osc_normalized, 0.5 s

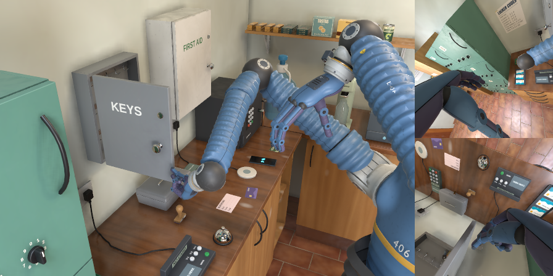R 647 -470 397, 36 -93 -1, -1 1 -100, 0, tips 17 31 144, 15 56 143, 6 34 81, -9 31 70. L 434 -69 695, 0 0 -100, -100 0 0, 116, tips 15 27 139, 23 -111 142, 6 -111 142, -11 -111 137. Camera 883 561 1092, -29 -83 -47, -94 33 -1

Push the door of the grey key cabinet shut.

[0.143, -0.293, 0.001, -0.002, -0.009, -0.008, 1.00, 0.000, 0.000, 0.000, 0.000, 0.000, 0.000, 0.000, 0.000, 0.000, 0.000, 0.000, 0.000, 0.001, 0.005, 0.000, 0.000, 0.000, 0.001, -1.00, 0.000, 0.000, 0.000, 0.000, 0.000, 0.000, 0.000, 0.000, 0.000, 0.000, 0.000, 0.000]
